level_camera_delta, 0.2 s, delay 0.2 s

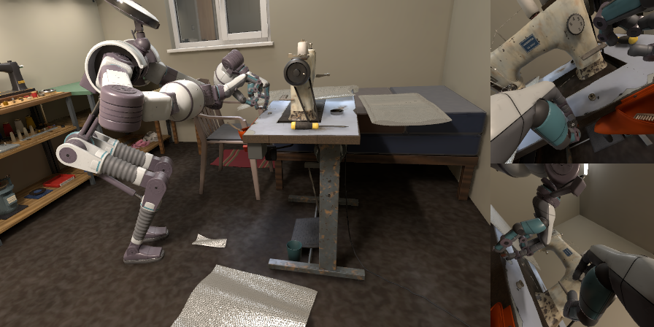R 46 264 1380, 86 51 2, 44 -76 47, 13, tips 24 35 134, 26 82 135, 9 55 93. L 49 347 1556, 5 100 -3, -98 5 20, 7, tips 23 -39 153, 24 -76 155, 9 -56 79. Base. Camera 1132, -3 39 92, 100 8 0

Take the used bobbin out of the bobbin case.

R500500500500500500499t500501500i500499500m500500500 L504500499497500498493t502483495i502517495m500500500 B500500500
